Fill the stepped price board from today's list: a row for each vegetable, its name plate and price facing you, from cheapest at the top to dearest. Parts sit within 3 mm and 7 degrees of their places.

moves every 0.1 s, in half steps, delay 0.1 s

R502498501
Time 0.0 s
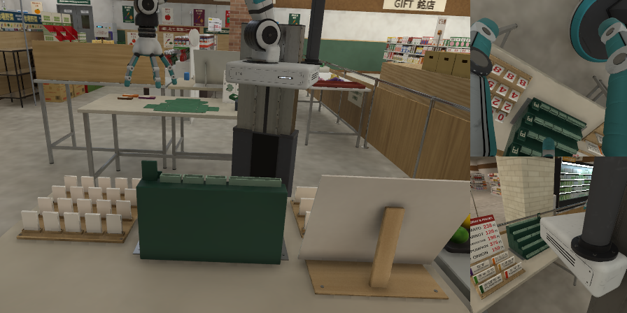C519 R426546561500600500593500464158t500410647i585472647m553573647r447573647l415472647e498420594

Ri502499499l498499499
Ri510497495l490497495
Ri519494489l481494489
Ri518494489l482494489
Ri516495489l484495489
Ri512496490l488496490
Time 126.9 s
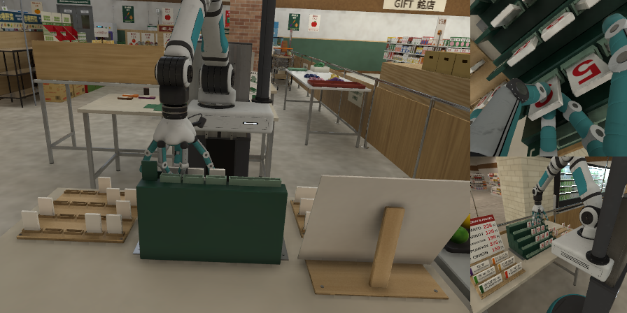C519 R467588450500600500500500400005t500490646i589471645m506509646r493509646l411471645e479468533

Rt500501500m500499500r500499500
Rt500499500m500501500r500501500
Rm500501499r500501499
Rt500499499m501501499r499501499
Rt500499499
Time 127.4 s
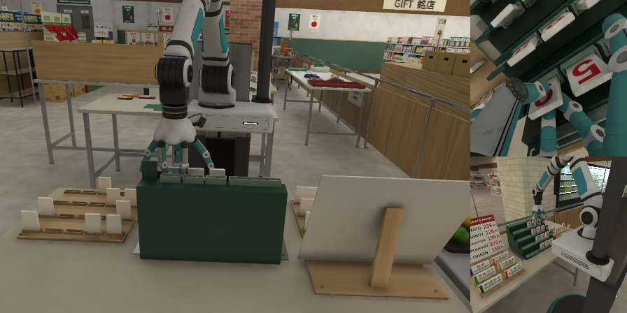C519 R467588450500600500500500400009t500488647i589471645m507510647r493510647l411471645e479467533

Rt500496499m502503500r498503500
hold
Rt500497500i507498497l493498496
Ri515495491m501501500l487496492
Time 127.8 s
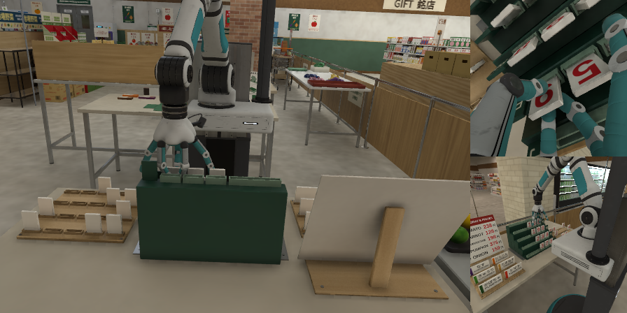C519 R467588450500600500500500400015t500484646i589471645m509513646r491512646l410471645e479468533

R499486502i516495491m501501500l487496492
R499462502i514495490l487496491
R493446502i511497492l489496491
R485440503l490497492
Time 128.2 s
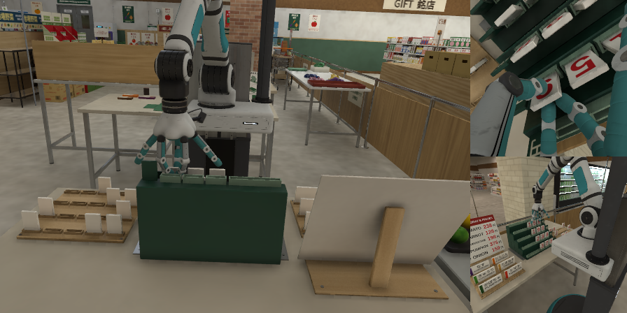C519 R467583450500600500500500400017t500484646i607465635m510514646r490513646l396467636e479467535

R467452507i506498495
R445468508l496499497
R423488511
R405506511
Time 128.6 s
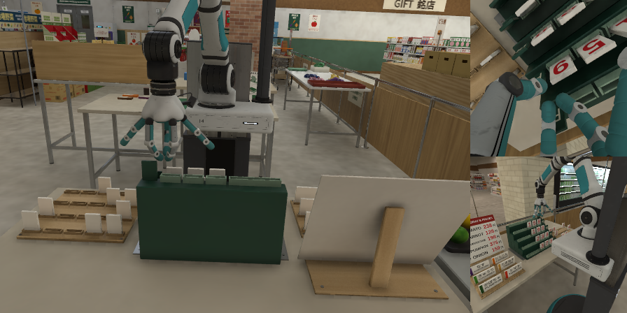C519 R459575451500600500500500400017t500484646i612464630m510514646r490513646l387464629e477464539

R395522514
R393532513
R395536511
R395538511
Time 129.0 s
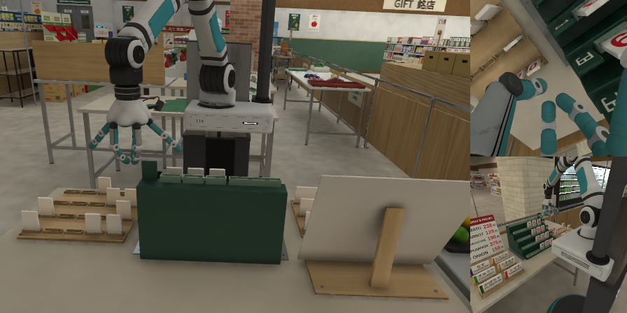C519 R436580453501600500500500400017t500484646i613463629m510514646r490513646l387464629e469467536

R394538508
R395538504
R396540500
R397540498
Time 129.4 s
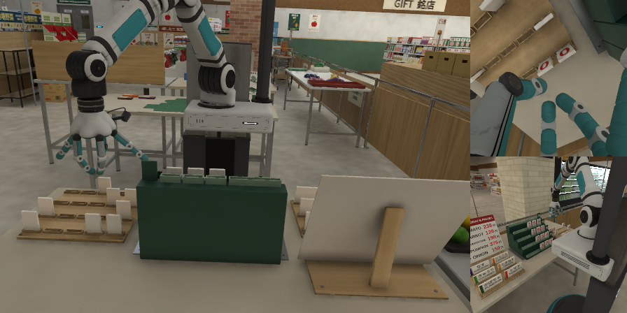C519 R414589454501600500500500400017t500484646i613463629m510514646r490513646l387464629e458473531

R397540495
R398542494
R399546492
R402548492
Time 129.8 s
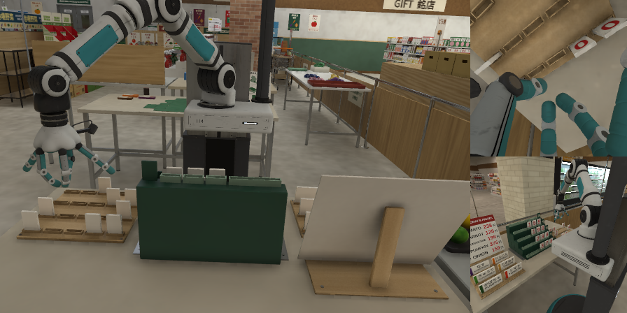C519 R391598452501600500500500400017t500484646i613463629m510514646r490513646l387464629e446485525

R409554492
R422560492
R442566496
R467566497
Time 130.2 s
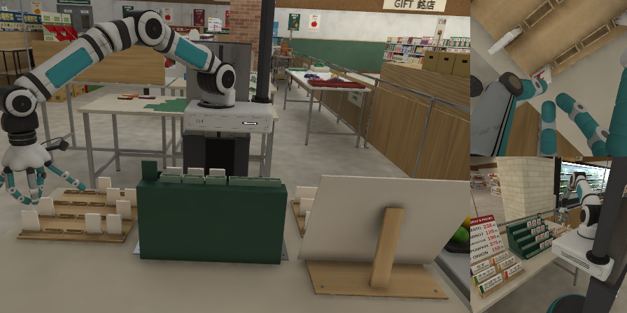C519 R372611450501600500500500400017t500484646i613463629m510514646r490513646l387464629e434502520

R486558499
R498546499
R504530501
R504512501
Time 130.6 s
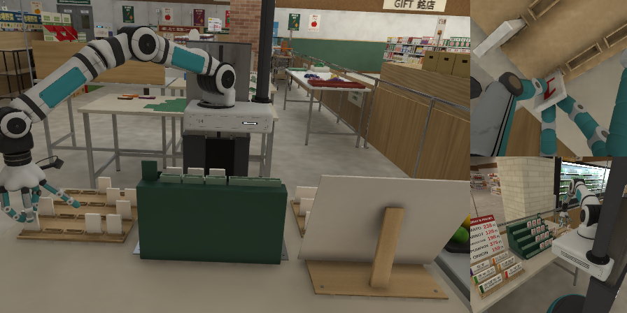C519 R369623450501600500500500400017t500484646i613463629m510514646r490513646l387464629e430513517

hold
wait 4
R504496501
hold
hold
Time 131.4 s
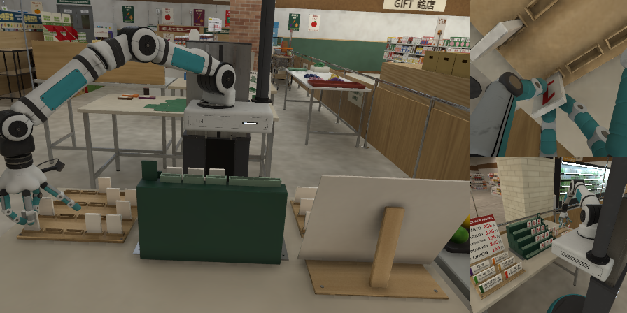C519 R370624450500600500500500400017t500484646i613463629m510514646r490513646l387464629e430513517

hold
Rt500503500m498497500r502497500
Rt500504500m498496500r503496500
Rt500504500m497496500
Rt500504500m497496500r503496500
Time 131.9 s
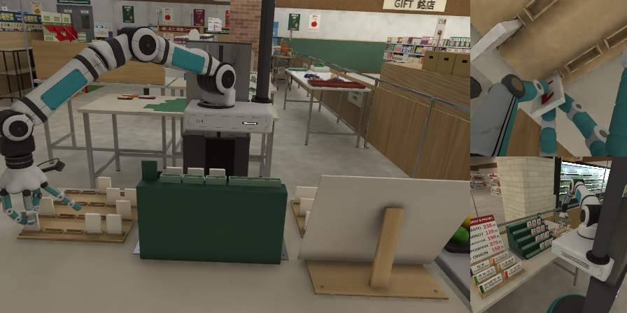C519 R370624450500600500500500400012t500486646i613463629m509512647r492511647l387464629e430513517

Rt500504500m497496500r503496500
Rt500499500m497496500r502497500
Rt500502499m498498499r502498499
Rt500506496i498501502m497496496r504496496l502500502
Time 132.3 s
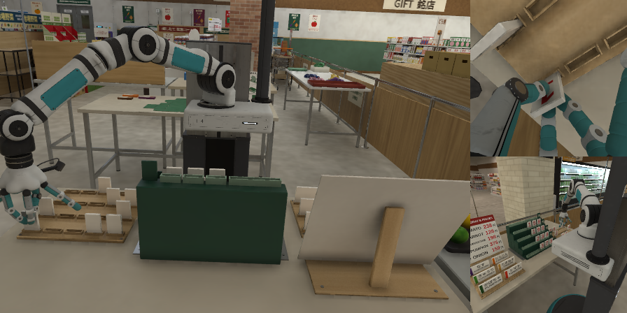C519 R370624450500600500500500400008t500487647i613463629m507509648r493509648l387464629e430513517

Rt500510494i495502505m495494494r506493494l505501505
Rt500511494i494502505m494493494r506492494l506502505
R503486502i494502505l506502505
R503464502t500509495i494502505l506502505
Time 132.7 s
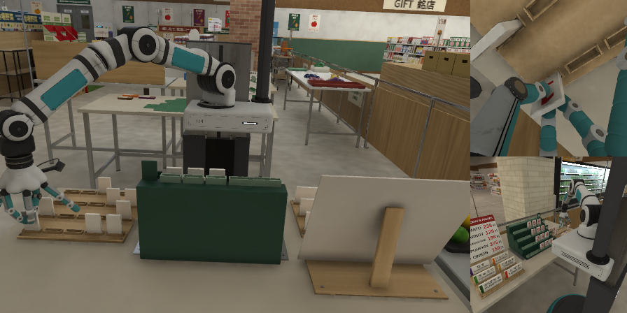C519 R370624450500600500500500400005t500489646i608465634m507509646r494508647l392465634e430513517

R509440502i494502505l506502505
R522426502i494502505l506502505
R542420502
R562418503
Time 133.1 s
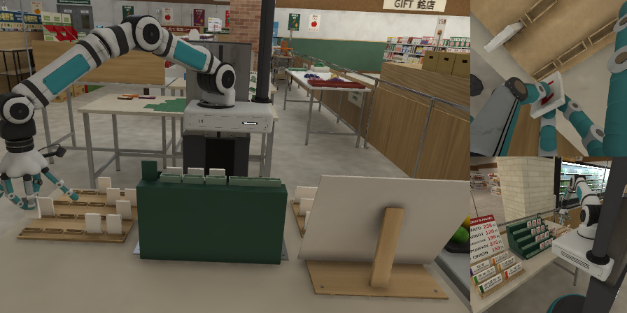C519 R373611450500600500500500400005t500489646i601467639m507509646r494508647l398467639e432506519

R578420501
R588428501
R593434502
R596438501
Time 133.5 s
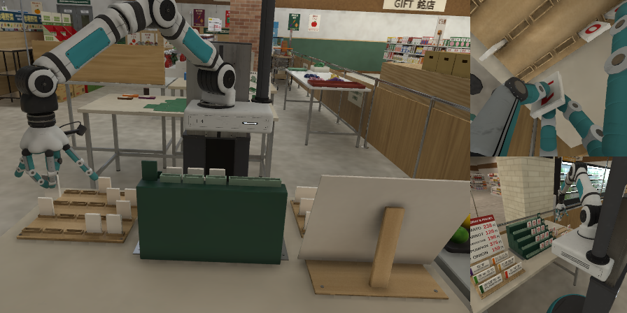C519 R390596450500600500500500400005t500489646i600468640m507509646r494508647l400468640e443489523

R598442501
R598446501
R600448499
R601450498
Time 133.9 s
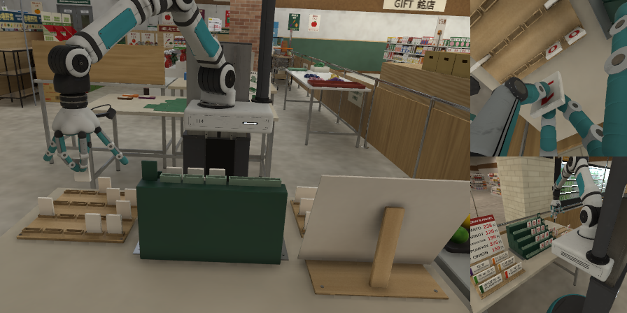C519 R410584450499600500500500400005t500489646i600468640m507509646r494508647l400468640e455477529

R603452495
R603454492
R603458492
R604462490
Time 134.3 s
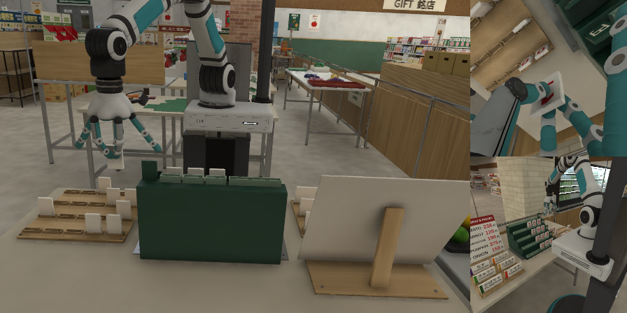C519 R433574448499600500500500400005t500489646i600468640m507509646r494508647l400468640e466469534

R605466486
R605470483
R605472483
R604474480
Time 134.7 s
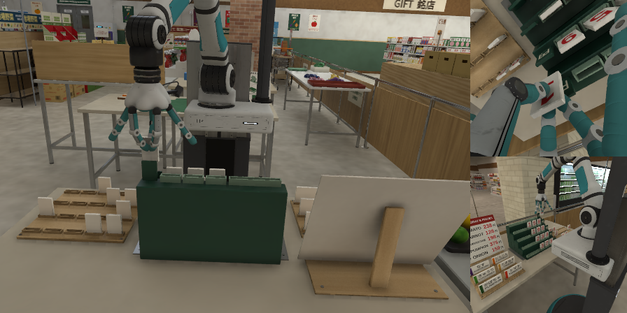C519 R456567445499600500500500400005t500489646i600468640m507509646r494508647l400468640e475466537

R606478479
R606482479
R599488481
R589494484
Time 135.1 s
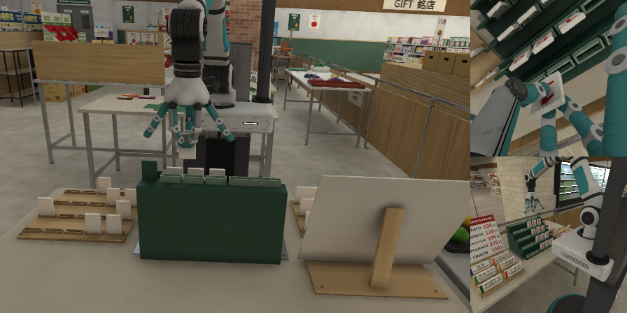C519 R479563440499600500500500400005t500489646i600468640m507509646r494508647l400468640e482465536

R571504487
R553514491
R532522495m494494496r506493495
R511526499
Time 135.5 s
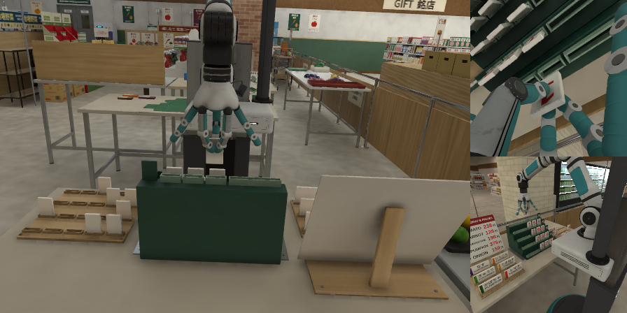C519 R493565437500600500500500400005t500489646i600468640m507509646r494508647l400468640e488467533

R500522503
R498510503
hold
hold
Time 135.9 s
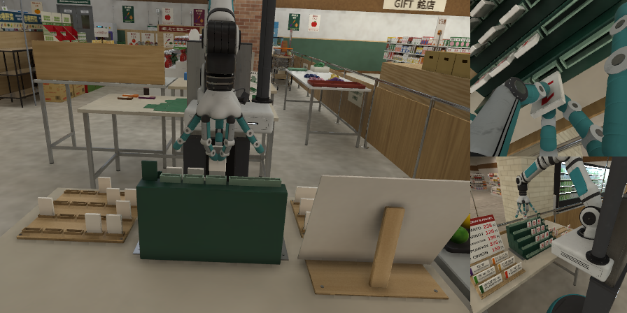C519 R494569437500600500500500400005t500489646i600468640m506509647r494508647l400468640e488468531

hold
hold
R495500503
R493500502
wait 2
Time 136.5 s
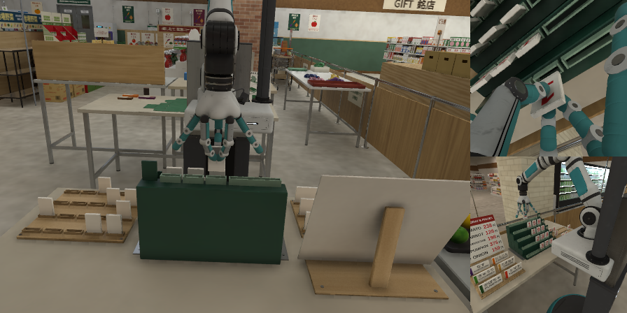C519 R494569437500600500500500400005t500489646i600468640m506509647r494508647l400468640e488468532

hold
R499506502500498500500
R499514502500496500500
R499524502
R499526502
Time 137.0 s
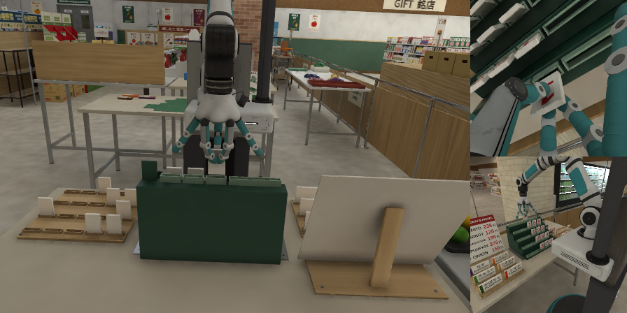C519 R494571437500600500502500400005t500489646i600468640m506509647r494508647l400468640e488469531

R498524503
R498518503
hold
R499502502
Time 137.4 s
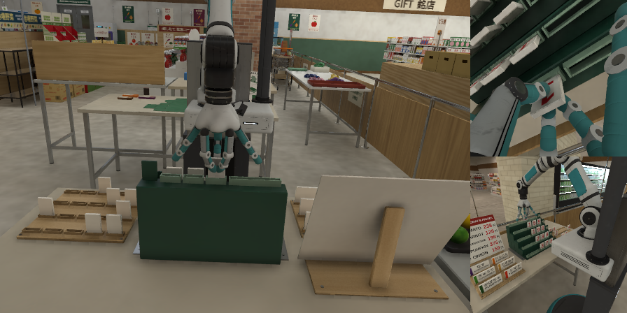C519 R494576437500600500502500400005t500489646i600468640m506509647r494508647l400468640e488470529

hold
R498498503
Rt500507496m495496497r504495497
Rt500503499m498498499r502498499
Rt500499500m501500500r500501500
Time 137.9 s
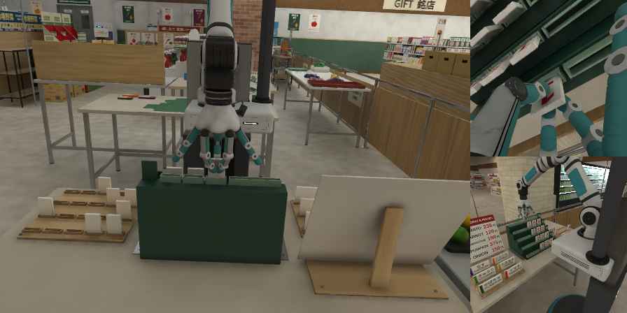C519 R494577437500600500502500400006t500489646i600468640m506509647r494509647l400468640e488470529

Rm501500500
Rt500499499m501501499r500501499
Rt500499499r499501499
Rt500497500m501502500r498502500
Rt500493500i504499497m503505500r496505500l496499497
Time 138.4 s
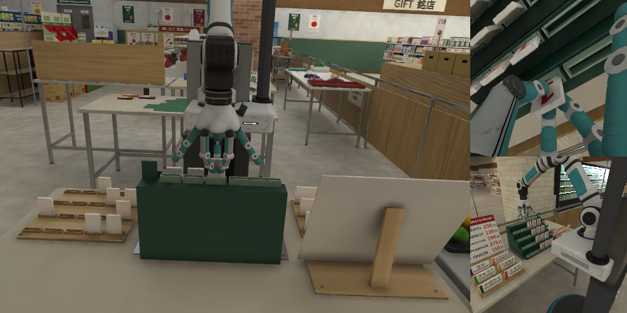C519 R494577437500600500502500400009t500487646i600468640m508510647r493510647l400468640e488470529

Rt500495500i508497493l492497493
Rt500497500r497504500
R499494502i506498495l494498495
R499474502i506498496l495498496
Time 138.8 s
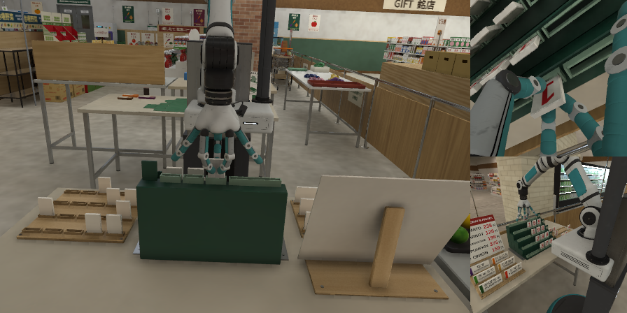C519 R494577437500600500502500400020t500481646i602467638m510514646r489514646l397467638e488470529

R496450502i511497491l489497491
R488436509i509497492l491497492
R478436515500498500500
R462448526500496500500
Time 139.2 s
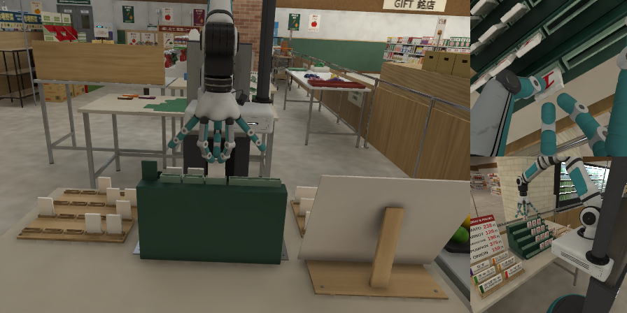C519 R493568437500600500502500400022t500481646i611464631m511515647r489515647l390464632e488468532

R443466537500494500500l497499497
R425488550500494500500
R410506559500492500500
R406522561500492500500
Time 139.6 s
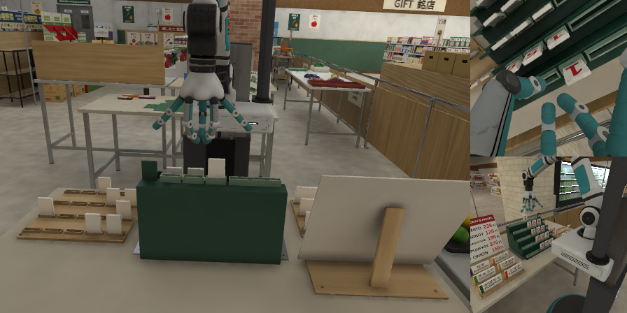C519 R482561444500600500506500400022t500481646i613463629m511515647r489515647l389464631e484463541

R407536557502492501500
R409548551502492501500
R413558546502492501500
R417566541500494500500
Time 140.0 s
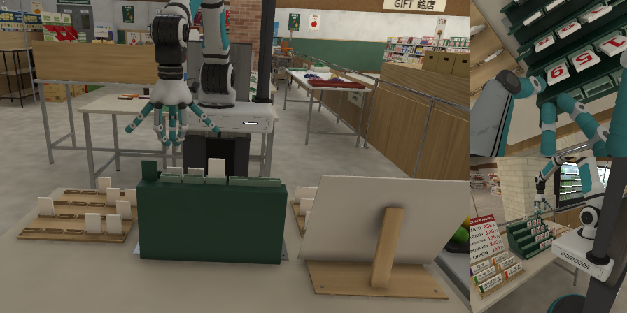C519 R462568456500600500512500401022t500481646i613463629m511515647r489515647l389464631e479461546

R422574535500494500500
R425580530499494502500
R428584527499494502500
R432586525
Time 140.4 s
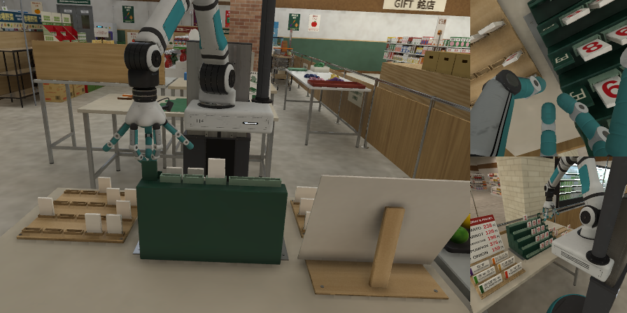C519 R445584464501600500517500401022t500481646i613463629m511515647r489515647l389464631e472463542

R436588523500498503500
R440590521
R450592519
R465588513
